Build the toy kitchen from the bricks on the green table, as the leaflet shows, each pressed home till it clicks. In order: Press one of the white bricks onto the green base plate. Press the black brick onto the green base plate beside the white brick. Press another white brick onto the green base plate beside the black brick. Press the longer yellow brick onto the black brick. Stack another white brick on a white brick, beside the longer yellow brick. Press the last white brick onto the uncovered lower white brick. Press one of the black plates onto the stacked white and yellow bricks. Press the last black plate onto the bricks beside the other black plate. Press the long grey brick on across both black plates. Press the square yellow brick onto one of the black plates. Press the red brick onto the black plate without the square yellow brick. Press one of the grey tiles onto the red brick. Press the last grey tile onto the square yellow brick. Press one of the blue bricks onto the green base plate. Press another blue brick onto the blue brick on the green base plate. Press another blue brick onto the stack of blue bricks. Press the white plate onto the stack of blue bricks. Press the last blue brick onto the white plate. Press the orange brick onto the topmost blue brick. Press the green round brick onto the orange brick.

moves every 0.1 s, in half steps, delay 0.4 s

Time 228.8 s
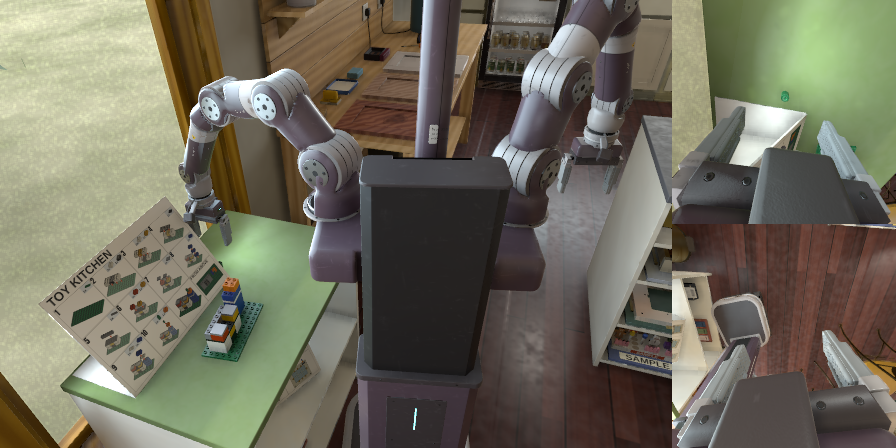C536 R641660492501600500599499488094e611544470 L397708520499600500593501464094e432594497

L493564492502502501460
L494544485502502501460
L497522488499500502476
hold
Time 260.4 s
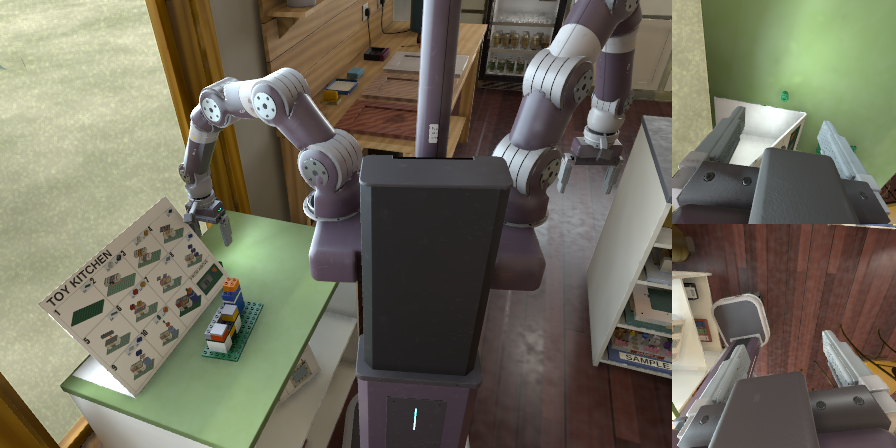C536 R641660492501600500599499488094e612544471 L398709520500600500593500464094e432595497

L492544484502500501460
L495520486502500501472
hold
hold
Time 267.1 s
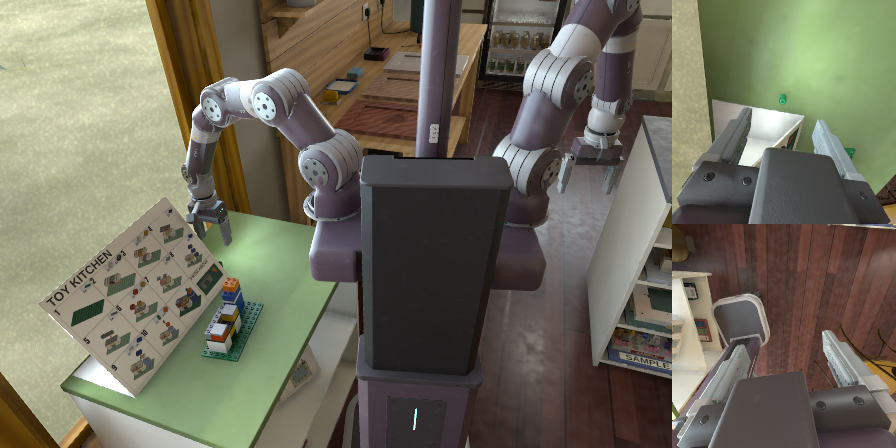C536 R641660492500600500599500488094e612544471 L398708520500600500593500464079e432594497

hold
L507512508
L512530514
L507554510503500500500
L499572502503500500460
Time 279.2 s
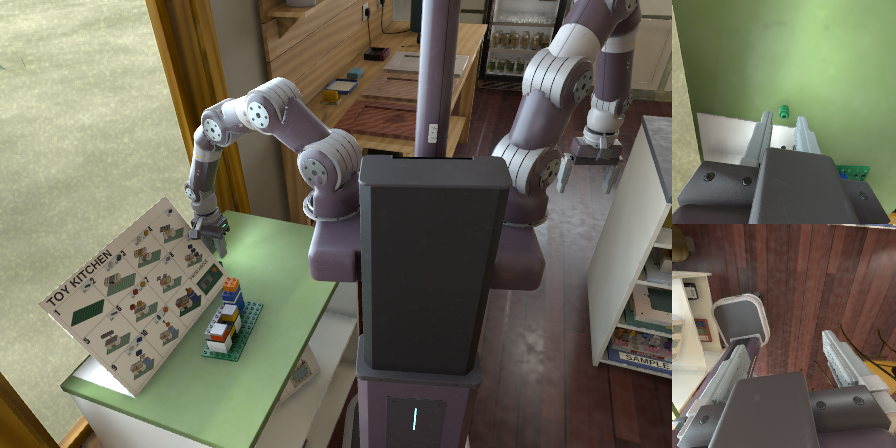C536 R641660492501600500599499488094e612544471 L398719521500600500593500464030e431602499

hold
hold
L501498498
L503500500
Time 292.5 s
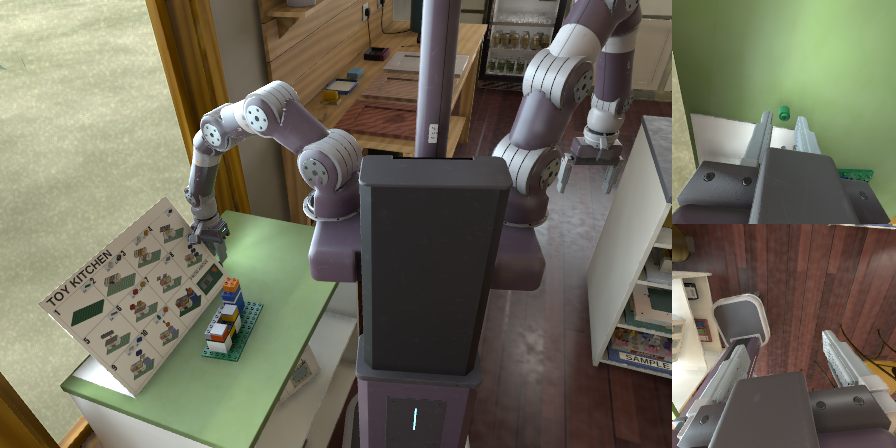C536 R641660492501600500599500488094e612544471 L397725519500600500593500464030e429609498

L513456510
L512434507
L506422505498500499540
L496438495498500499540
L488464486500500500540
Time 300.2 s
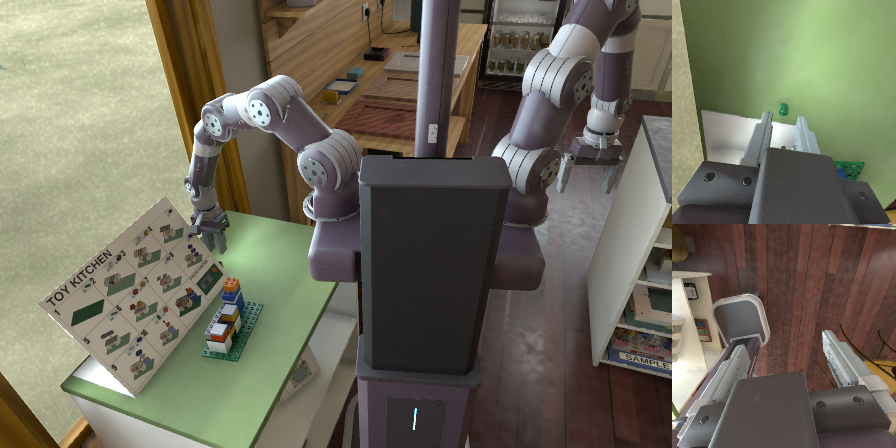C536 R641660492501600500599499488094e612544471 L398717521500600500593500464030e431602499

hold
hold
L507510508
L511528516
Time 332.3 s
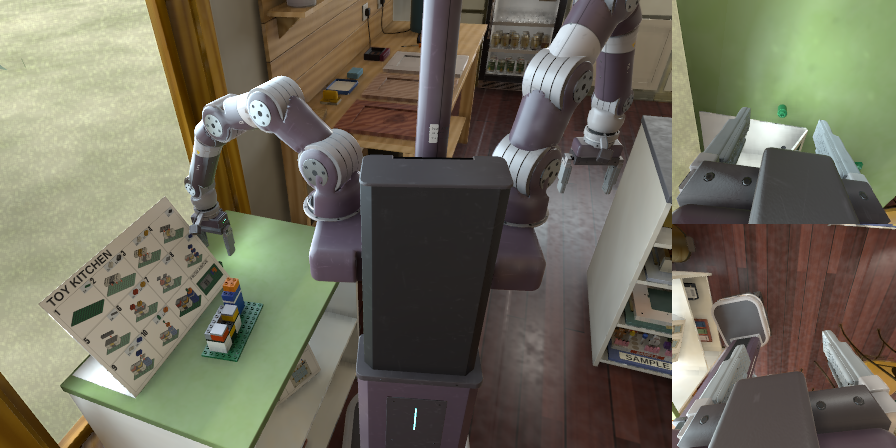C536 R641660492500600500599500488094e612544470 L398721521501600499593499464067e431605499

hold
L501498498
hold
hold
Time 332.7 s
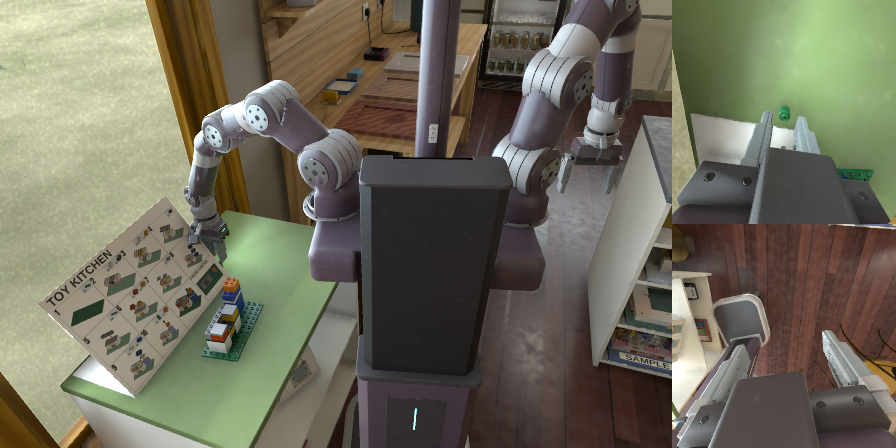C536 R641660492501600500599500488094e612544471 L397725519501600500593499464030e430610498

L505478504499500502500
L508454509
L510432507
L509422502500500500540
L499440494501500498540
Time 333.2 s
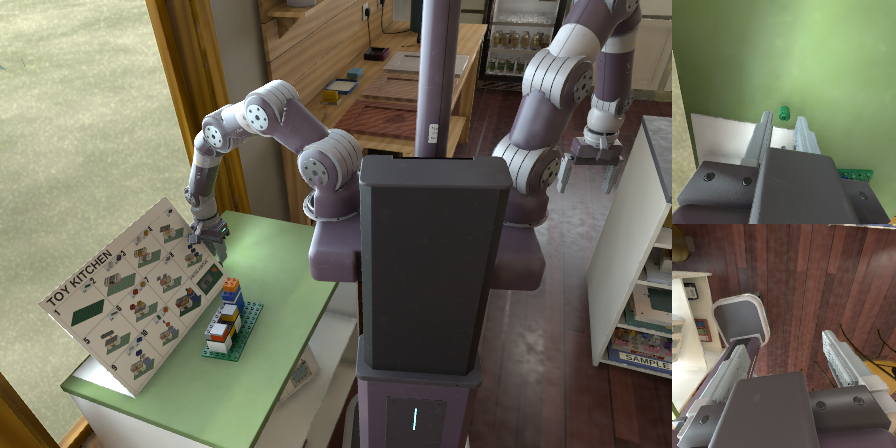C536 R641660492501600500599499488094e612544471 L398724520500600500593500464030e431609498

L490466487500500497540
L490486490498500499524
L495494496500500500500
hold
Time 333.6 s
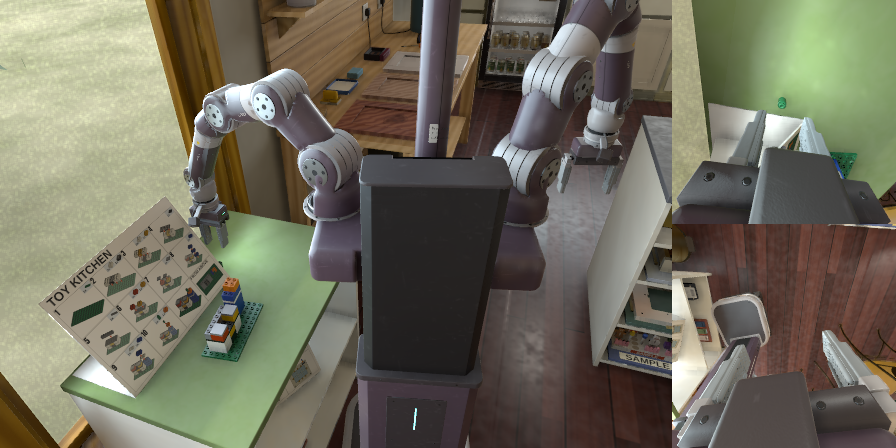C536 R641660492501600500599499488094e612544471 L399710521499600500593501464060e433598498

hold
hold
hold
L507512508
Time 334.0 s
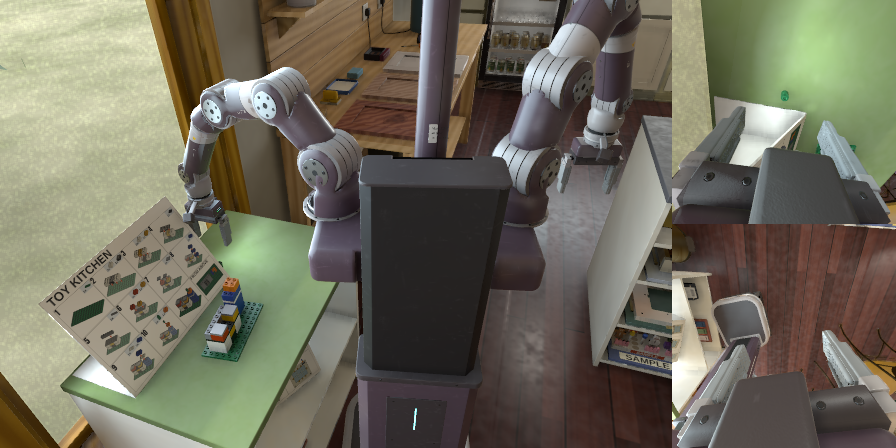C536 R641660492501600500599499488094e612544470 L397708519500600500593500464094e433595496

L513530517
L507554510
L500572500500500500460
L496564489500500500460
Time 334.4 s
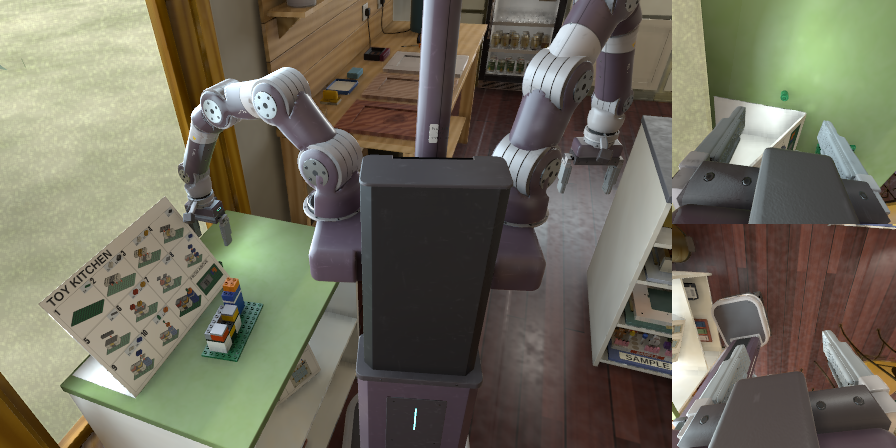C536 R641660492501600500599499488094e612544471 L398709520500600500593500464094e433596497

L493544482502500501460
L495522486502500501476
hold
hold
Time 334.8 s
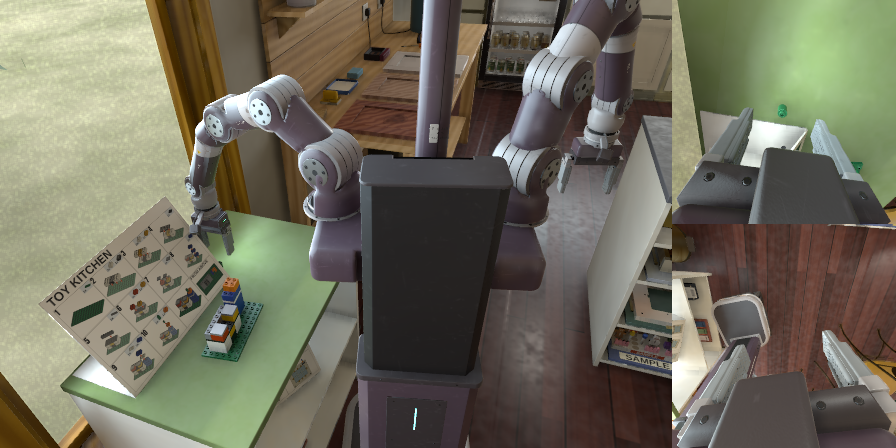C536 R641660492500600500599500488094e612544470 L398721521501600499593499464060e431605499

hold
hold
hold
L505478506
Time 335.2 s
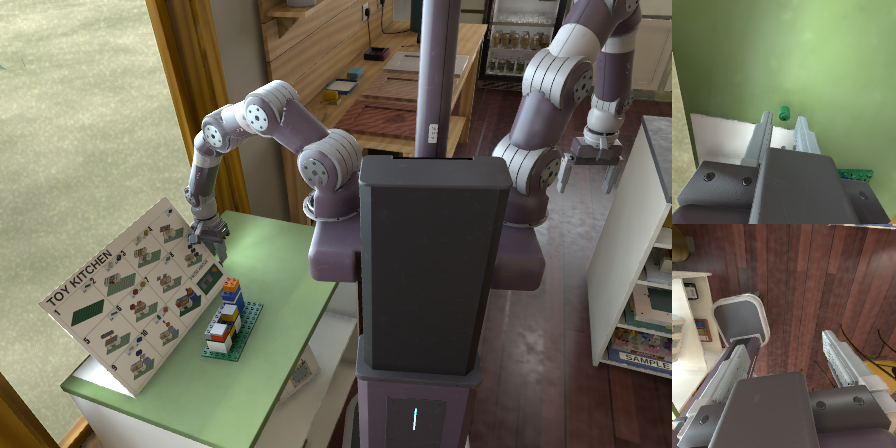C536 R641660492501600500599499488094e612544471 L397725519500600500593500464030e430610498

L510454513
L508432509
L506422499500500500540
L497440490500500500540
L490464487500500500540
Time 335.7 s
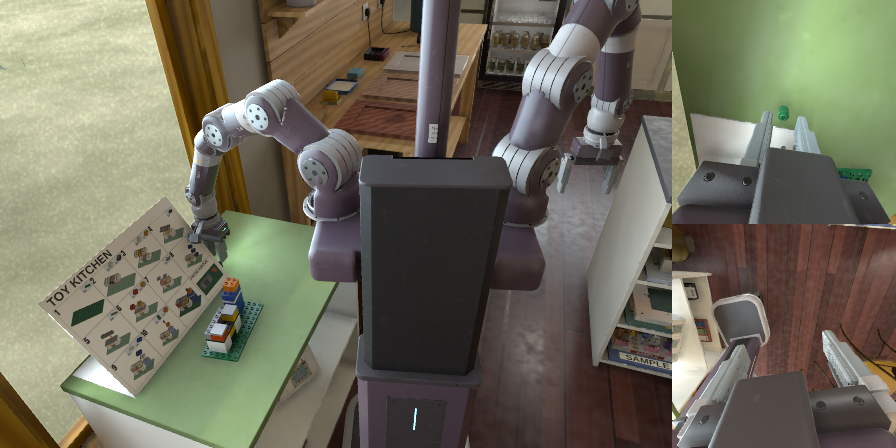C536 R641660492501600500599499488094e612544471 L398722521500600500593500464030e431606499

L493484490498500499524
L496494495
hold
hold
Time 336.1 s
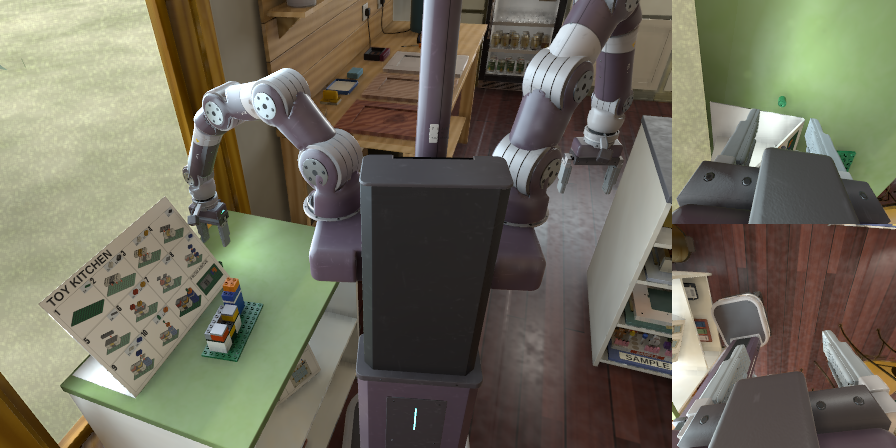C536 R641660492501600500599499488094e612544471 L399710521499600500593501464070e433596497

hold
hold
L508514509
L513532517
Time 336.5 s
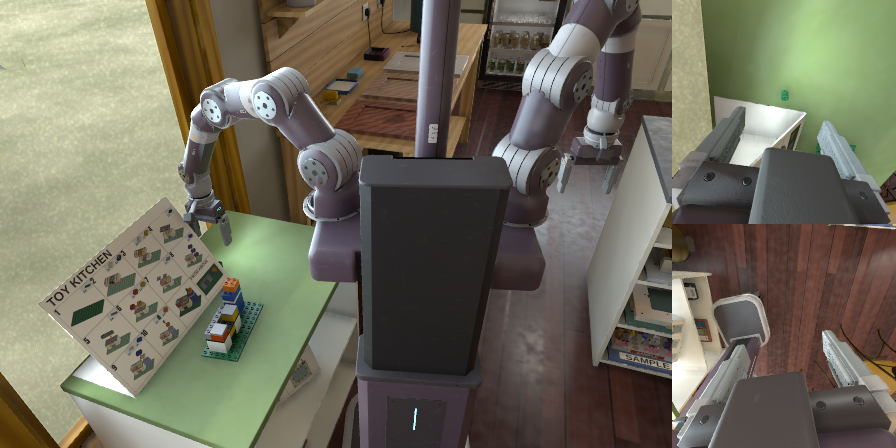C536 R641660492501600500599499488094e612544470 L397708519500600499593500464094e433595496

L507554510
L500570497503502500460
L494564488503502500460
L491542486502500501460
L494520488500500503469
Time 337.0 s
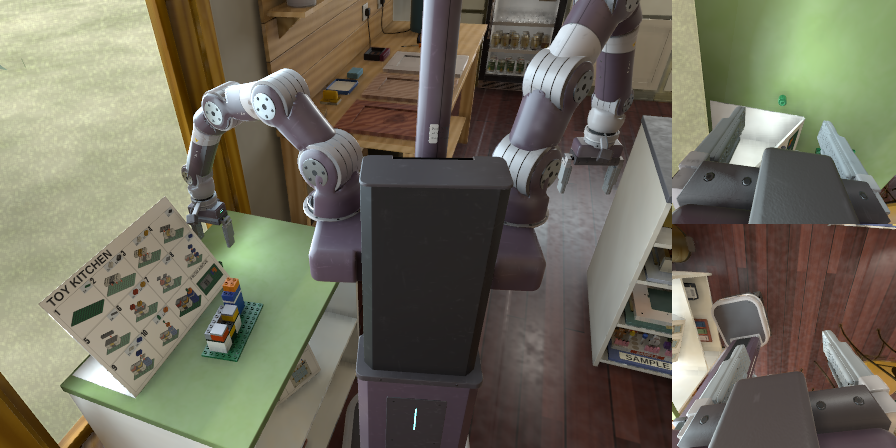C536 R641660492500600500599500488094e612544470 L399713522500600499593500464094e432601499

L499504494
L501498498500500500500
hold
hold
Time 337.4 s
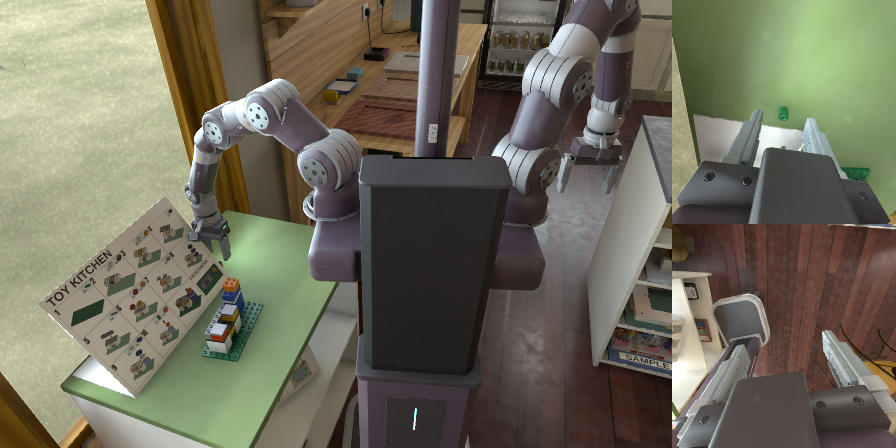C536 R641660492501600500599499488094e612544470 L397725520501600500593499464036e430610498

hold
L506478505
L513454510
L513432510
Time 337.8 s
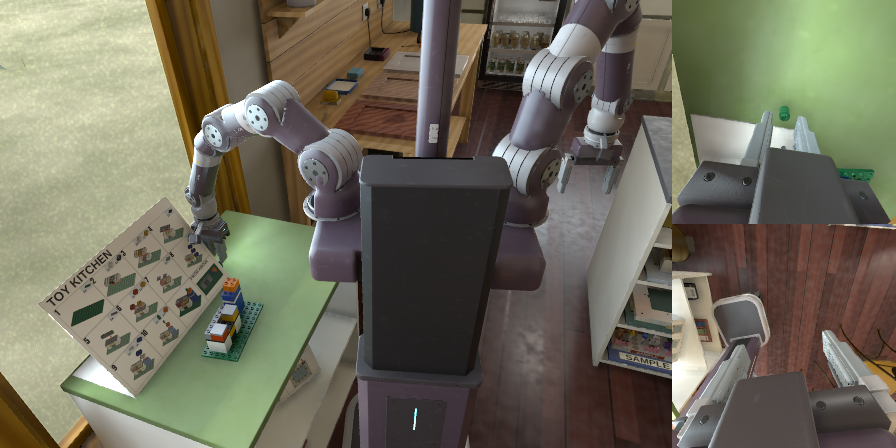C536 R641660492501600500599500488094e612544471 L397725519500600500593500463029e430610498

L508422503500500500540
L498440493500500500540
L488464486500500500540
L488484489500500497525
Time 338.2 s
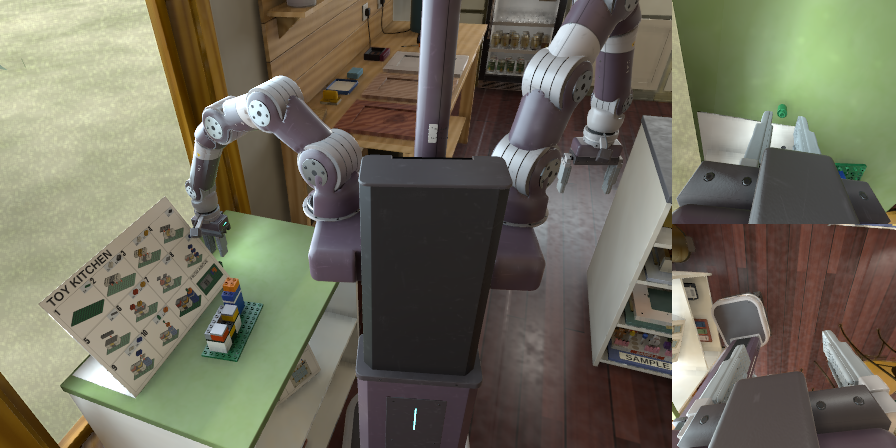C536 R641660492501600500599499488094e612544471 L399719521500600500593500463029e431606499

hold
hold
hold
hold
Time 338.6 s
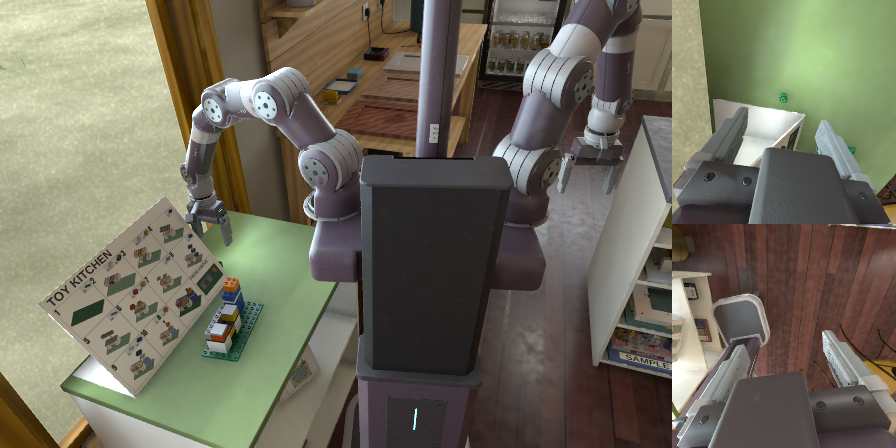C536 R641660492500600500599500488094e612544471 L398708520499600500593501463094e433595497

hold
L509510504
L514528511500500503500
L508554506
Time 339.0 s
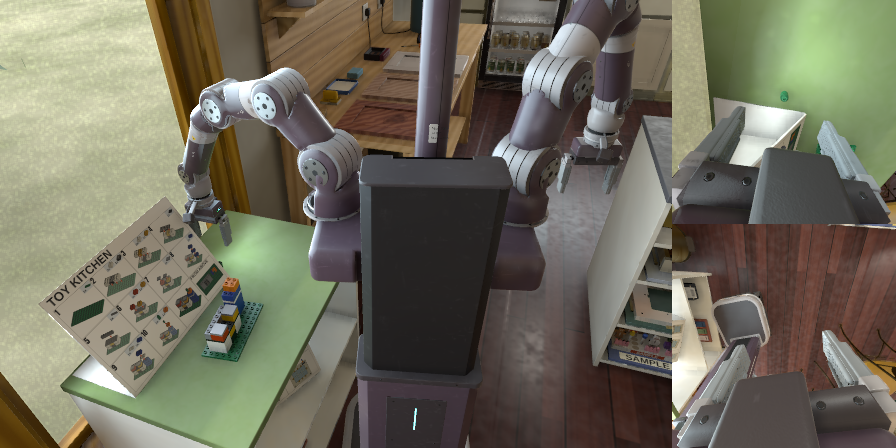C536 R641660492501600500599499488094e612544471 L397708520501600500593499463094e432595496

L497572498500498500460
L492564491500498500460
L491544488502500501460
L494522491502500501469
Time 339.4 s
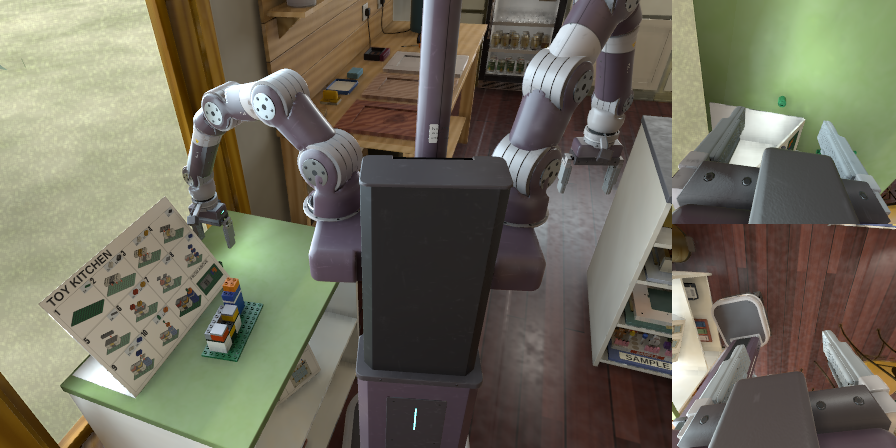C536 R641660492500600500599500488094e612544470 L399714521500600500593500464094e432600498

hold
hold
L503498500
hold
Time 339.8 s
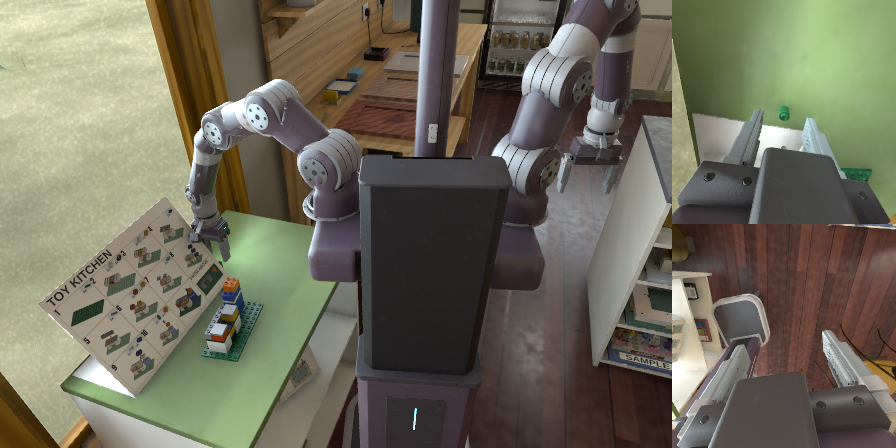C536 R641660492501600500599499488094e612544471 L397725519500600500593500464030e430610498

hold
hold
L508480503
L511458508498500499500
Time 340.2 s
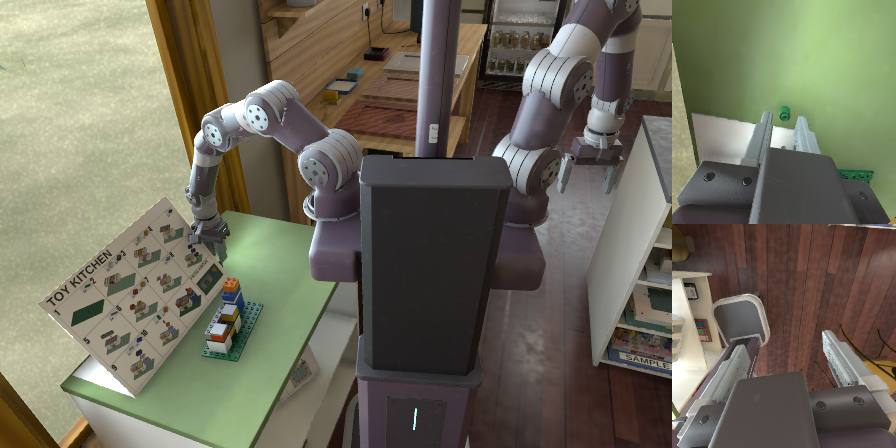C536 R641660492501600500599499488094e612544471 L397725520500600500593500464030e430610498

L511436506
L507424500500500500540e520442490
L498436493500500500540e515456484
Re500498500 L488460489500500500540e501472488
L489480492500500500534
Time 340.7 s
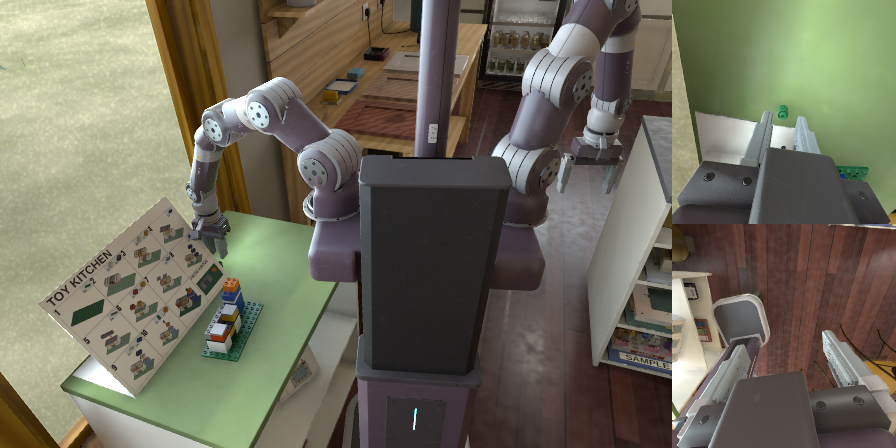C536 R641660492501600500599499488094e612544471 L399719521500600499593500464030e432602499

hold
hold
hold
hold
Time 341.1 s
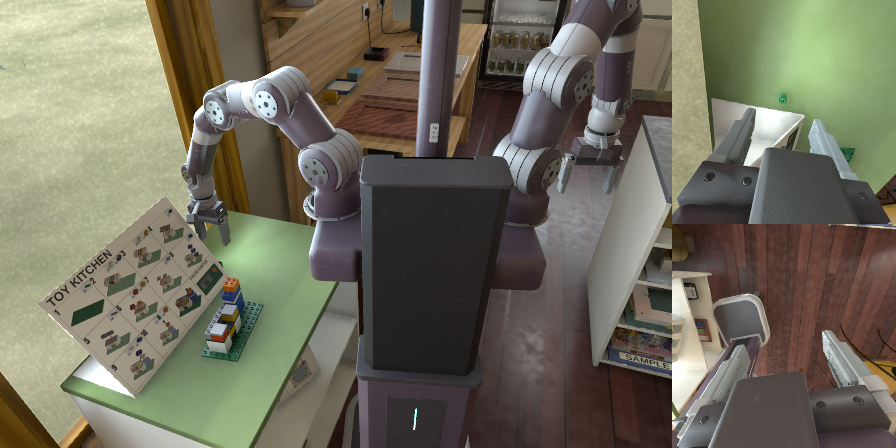C536 R641660492500600500599500488094e612544471 L398708520499600500593501464070e433596496

hold
L504512508
L508528516501500498500
L504554511
L498572499500502500460
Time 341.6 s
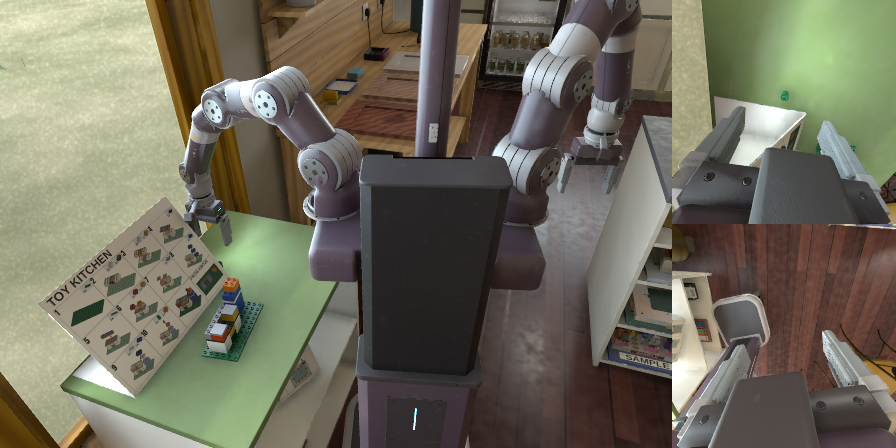C536 R641660492501600500599499488094e612544471 L397708519499600500593500464094e433595496

L496564489500502500460
L496546485502500501460
L498522489502500501472
hold
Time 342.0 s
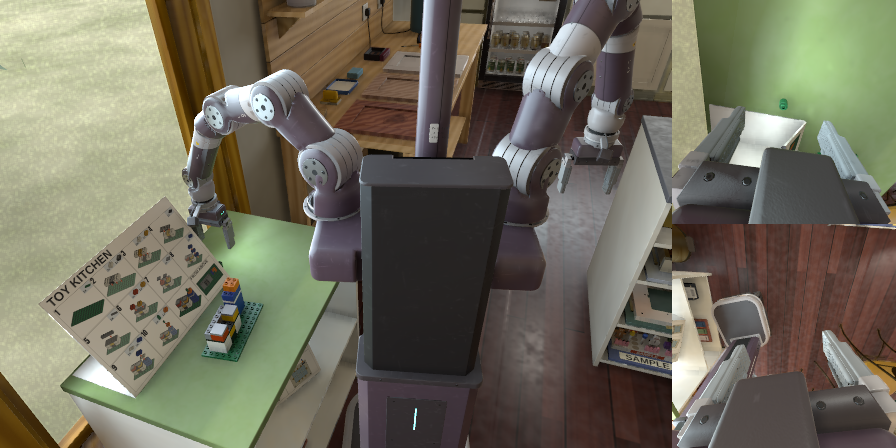C536 R641660492500600500599500488094e612544471 L398717522501600500593499464094e431605499

hold
hold
hold
hold
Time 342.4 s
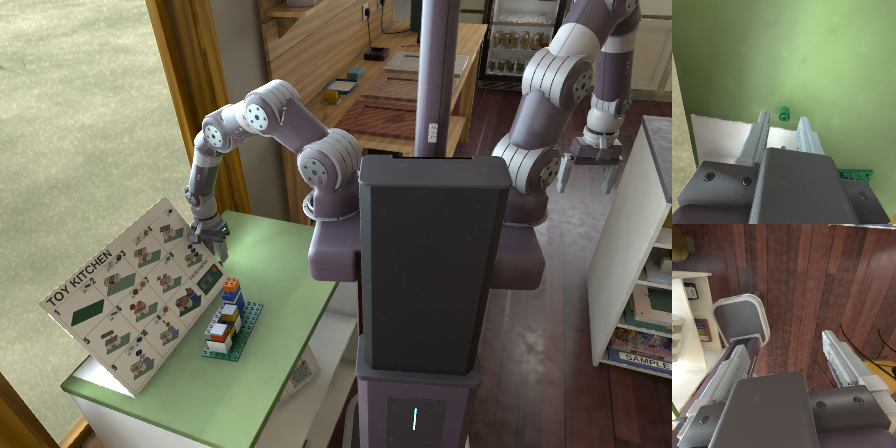C536 R641660492501600500599499488094e612544471 L397725520501600500593499464030e430610498

L508478503
L512454507
L511434508
L506422505500500500540
L496438495500500500540
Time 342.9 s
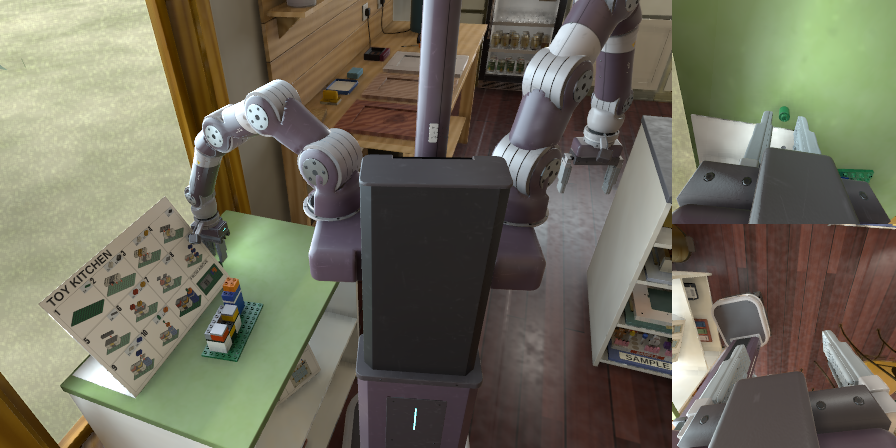C536 R641660492501600500599499488094e612544471 L398725520501600500593499464030e431609498

L488464486500500500540
L490484487498500499524
hold
hold
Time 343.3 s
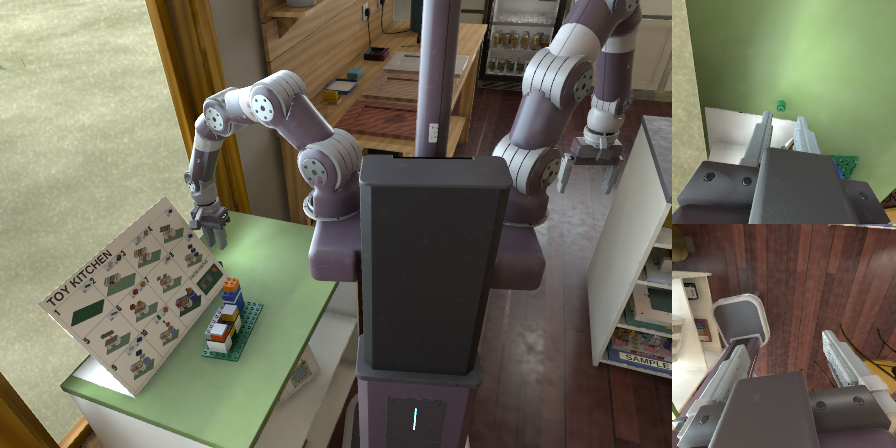C536 R641660492501600500599499488094e612544471 L399710521500600500593501463057e433596497

hold
hold
hold
L508512506
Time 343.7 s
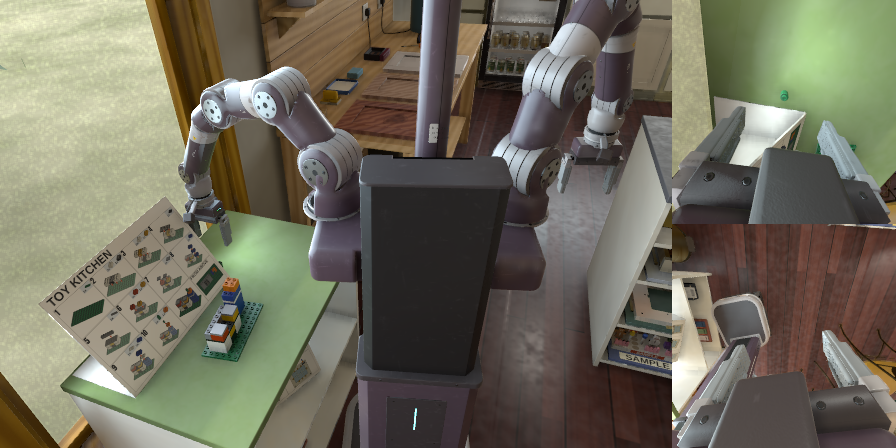C536 R641660492501600500599499488094e612544471 L397708519500600500593500464094e433595496

L513528512
L507552508502498501500
L497572498503498500460
L492564491500500500460
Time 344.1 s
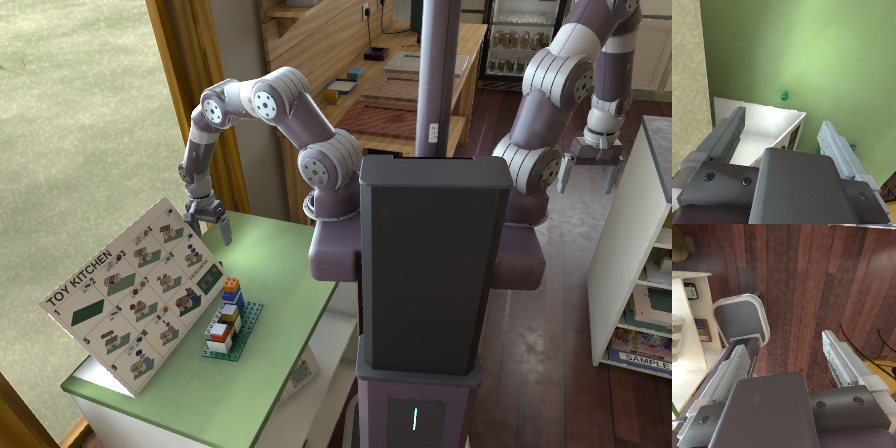C536 R641660492501600500599500488094e612544471 L397708520500600500593500464094e433595496

L492546487500500500460
L497522490502500501473
hold
L501498498
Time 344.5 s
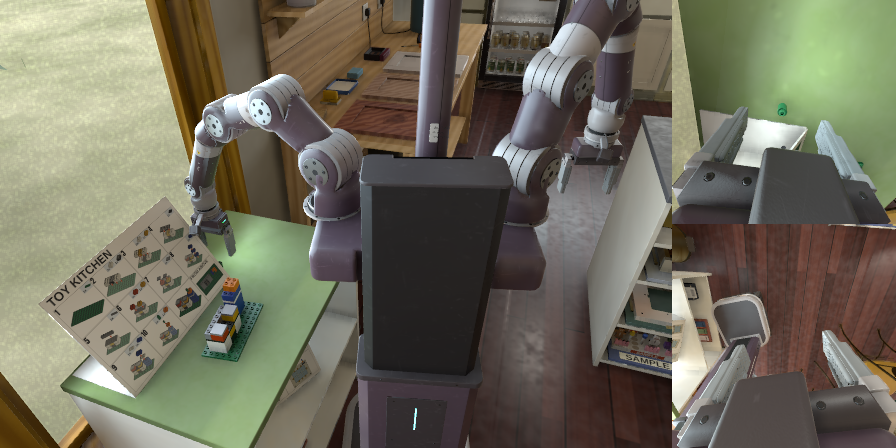C536 R641660492500600500599500488094e612544471 L398721521501600500593499464073e431604498

hold
hold
hold
L509478504
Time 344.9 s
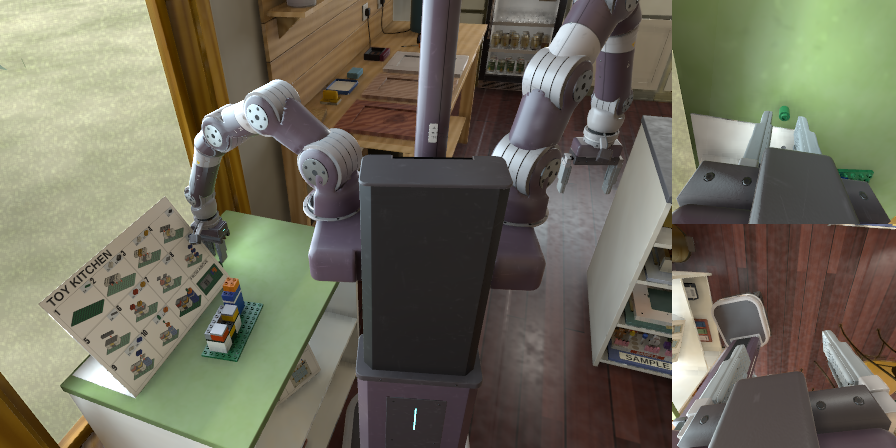C536 R641660492501600500599500488094e612544471 L397725519500600500593500464030e430610498

L514454508
L511432508
L506422505500500500540
L496438495498500499540
L488464486498500499540
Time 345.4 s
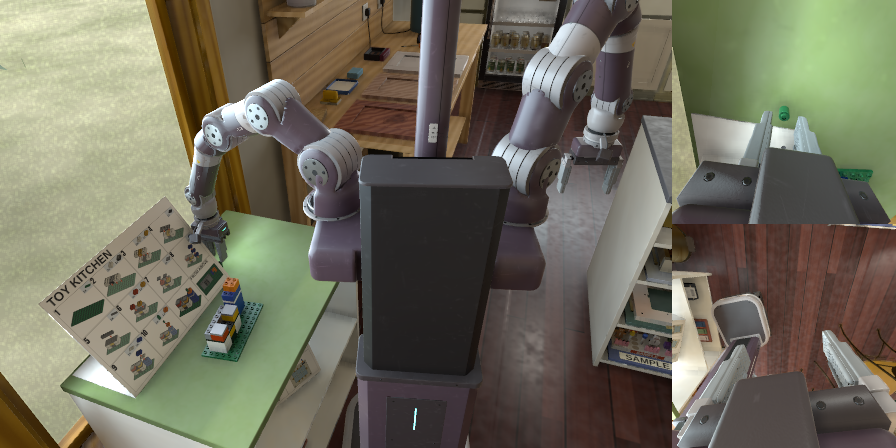C536 R641660492501600500599499488094e612544471 L398722520500600500593500464030e431606498

L488484489501500498524
hold
hold
hold
